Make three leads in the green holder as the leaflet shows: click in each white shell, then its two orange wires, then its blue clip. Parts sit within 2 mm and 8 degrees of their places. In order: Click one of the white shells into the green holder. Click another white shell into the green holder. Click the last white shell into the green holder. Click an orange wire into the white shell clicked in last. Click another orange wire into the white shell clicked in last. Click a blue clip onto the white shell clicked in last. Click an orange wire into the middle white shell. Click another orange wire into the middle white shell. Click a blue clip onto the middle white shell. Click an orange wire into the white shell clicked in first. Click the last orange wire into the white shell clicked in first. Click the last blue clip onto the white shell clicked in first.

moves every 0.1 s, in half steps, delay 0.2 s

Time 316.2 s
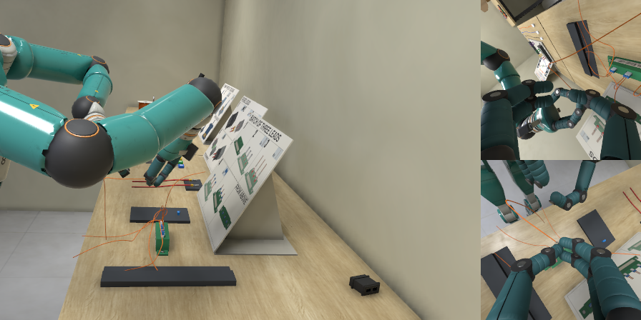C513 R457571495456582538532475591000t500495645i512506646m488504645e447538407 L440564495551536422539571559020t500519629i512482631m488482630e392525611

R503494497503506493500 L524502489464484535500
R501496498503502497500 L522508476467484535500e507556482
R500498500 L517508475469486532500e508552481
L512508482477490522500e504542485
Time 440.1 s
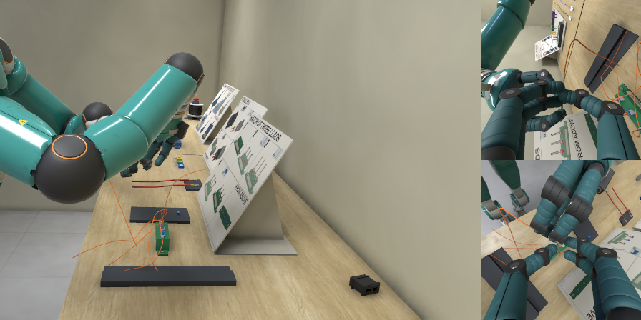C513 R456561495470583547536464586009t500486645i512513646m488512646e445544406 L451560492557524422487597521000t500506628i512497630m488496630e380566599

R506494499
R510490500
R514486496
R515484491500498497500
R511482480499494492500
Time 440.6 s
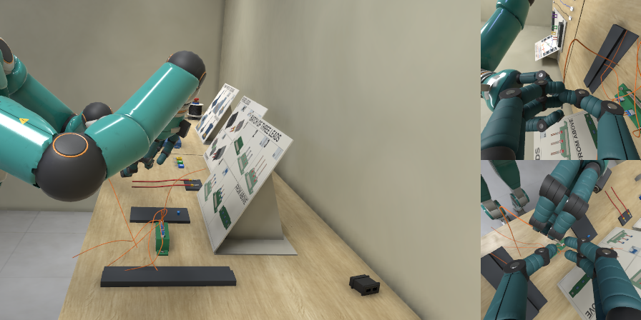C513 R458560495470583547536464586010t500486646i512513647m488513646e446543406 L451560492557524422487597521000t500506628i512497630m488496630e380566599

R506482467499490486500
R504480454498488483500
R503478446499486482500
R501478444498486480500 L500500503499500502500
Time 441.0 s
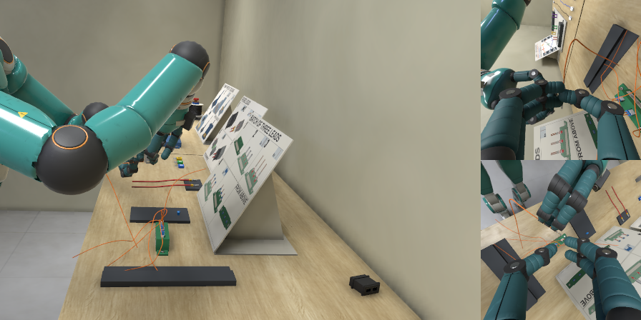C513 R460557492472584546531463587010t500486646i512513647m488513646e446540404 L451560492557524422487597521000t500506628i512497630m488496630e380566599

R501478444497484482500 L502500504495498506500
R497480446497484482500 L502502507488496511500
R492486452497484482500e486480457 L503504513481494520500
R483498461495484481500e484474453 L503504515475492528500
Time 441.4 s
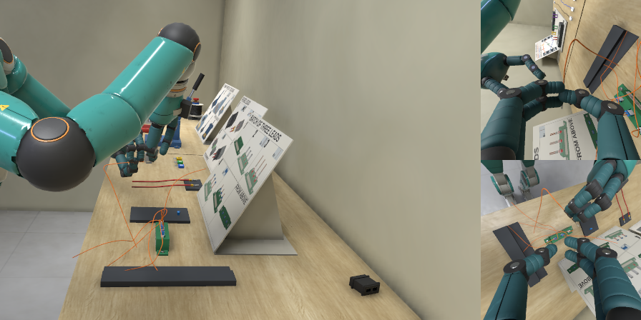C513 R461552480480588543517460590010t500486646i512513647m488513646e444536395 L451560492557524422486597520000t500506628i512497630m488496630e380566599

R470514476495484481500e481480456 L503504518472492531500
R459526484495484483500 L505506519469492532500
R454530491495484483500 L505506519468492533500
R451534491494484482500 L505506519469492534500
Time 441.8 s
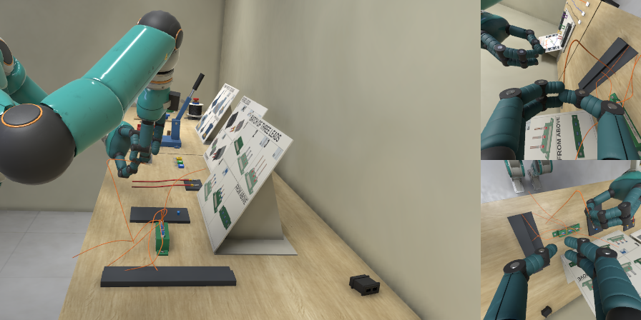C513 R458551470489592538498462592010t500486646i512513647m488513646e441532386 L451560495557521420467594501000t500506628i512497630m488496630e375569599

R451534491494484482500 L505504519471494533500
R452534492494484485500 L505506519471494533500
R453534495494484485500 L506506518469494534500e487496510
R459534503493484484500 L506504518469494534500
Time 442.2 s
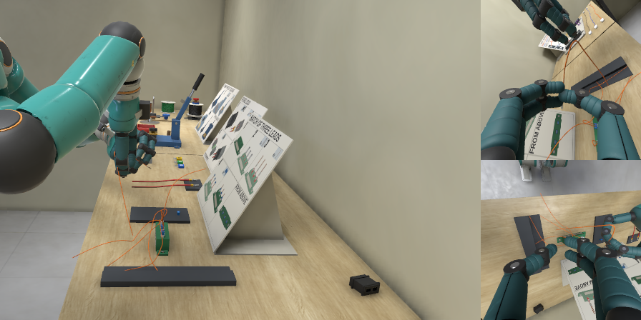C513 R447558468497594534482466592010t500486646i512513647m488513646e437534381 L452561500556517419445581478000t500506628i512497630m488496630e371570600

R472534516493484484500 L505506519471496533500
R482536529491484485500 L505506519471496533500
R494538539491484485500 L505506519469496534500
R499538546491484485500 L505506519469496534500
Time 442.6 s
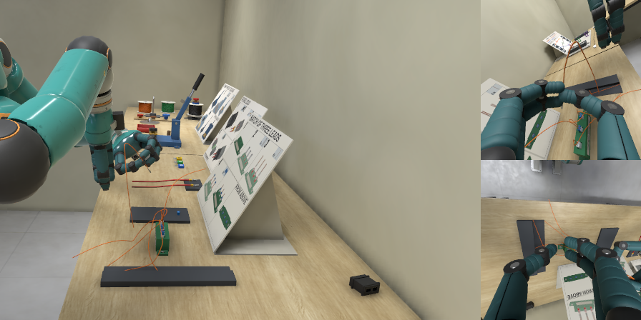C513 R439566468505595529467474591010t500486646i512513647m488513646e436536381 L453562504556512418428557460000t500506628i512497630m488496630e368569602

R501536547491484485500 L503504518471498533500
R499536548490482484500 L503506518472498534500
R499538548490482484500 L505508517474498533500
R501538547491484485500 L507514513477498525500
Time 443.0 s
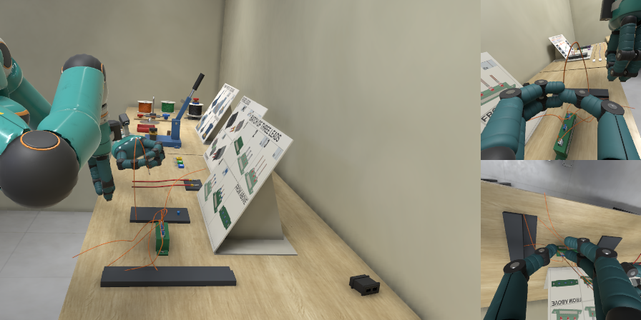C513 R438574477512596524454484587010t500486646i512513647m488513646e441541393 L454563508555508417419526448000t500506628i512497630m488496630e365568604

R500536544490484487500 L507524508486500514500
R501536540492486488500 L506530505494500508500
R505536535493490492500 L506536502
R509536528497496495500 L507538501
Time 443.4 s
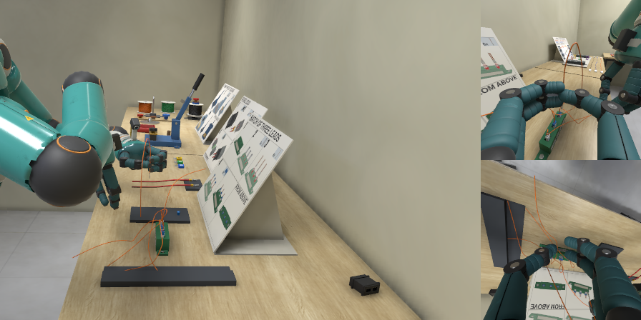C513 R438582487520596519441496581010t500486646i512513647m488513646e445544406 L456567511555505417416502445000t500506628i512497630m488496630e362573601

R512536520 L507540501
R516536515 L507538501
R516534515 L507536501
R515532517 L509534502
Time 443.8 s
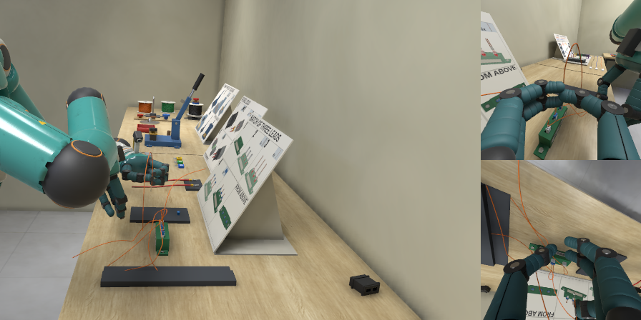C513 R440590494524596517438502578010t500486646i512513647m488513646e445547412 L457575511555505417416500445000t500506628i512497630m488496630e360578595

R513532516 L512530502
R511528512 L510526500
R508520509 L512522502
R503510505 L510518500
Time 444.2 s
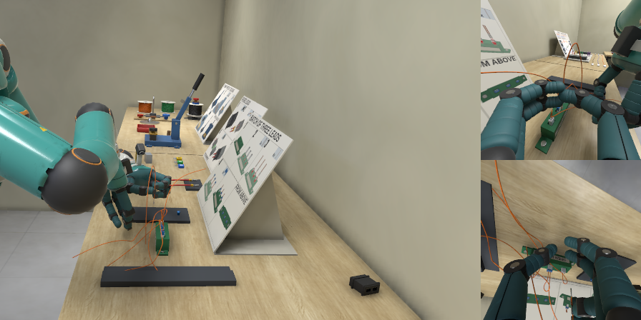C513 R443597497523596517438501578010t500486646i512513647m488513646e444551414 L459582512555505417416500445000t500506628i512497630m488496630e359582590

R502504501 L507512501
L504506501
hold
hold
